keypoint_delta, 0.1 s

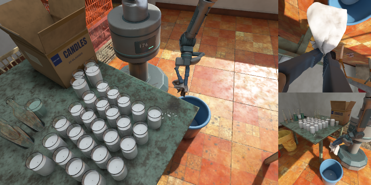R 219 750 652, -11 64 -76, 99 1 -13, 6. Camera 1305, -5 78 62, 100 6 0

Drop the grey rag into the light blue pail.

R525543499522499495511499500
